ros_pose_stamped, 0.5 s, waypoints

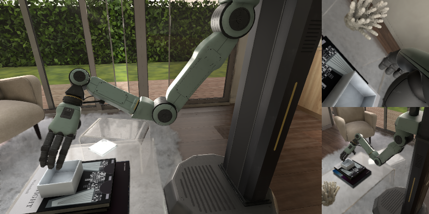R 659 77 613, 33 -1 -94, 1 100 0, 115, tips 19 -26 140, 27 138 141, 5 138 142, -16 140 137. Camera 395 639 1003, -13 -91 -40, -99 14 -1
pose: {position: {x: 0.6588, y: 0.0768, z: 0.6126}, orientation: {x: 0.003, y: 0.986, z: -0.003, w: 0.169}}
gripper: {position: 0.1152}
thumb: {thumb_x: 0.0194, thumb_y: -0.0262, thumb_z: 0.1402}
index: {index_x: 0.0272, index_y: 0.1380, index_z: 0.1408}
middle: {middle_x: 0.0050, middle_y: 0.1384, middle_z: 0.1419}
ring: {ring_x: -0.0163, ring_y: 0.1399, ring_z: 0.1369}

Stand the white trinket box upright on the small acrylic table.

pose: {position: {x: 0.6909, y: 0.0926, z: 0.5193}, orientation: {x: -0.001, y: 0.985, z: -0.002, w: 0.170}}
thumb: {thumb_x: 0.0203, thumb_y: -0.0261, thumb_z: 0.1397}
index: {index_x: 0.0271, index_y: 0.1382, index_z: 0.1407}
middle: {middle_x: 0.0050, middle_y: 0.1393, middle_z: 0.1421}
ring: {ring_x: -0.0163, ring_y: 0.1397, ring_z: 0.1370}
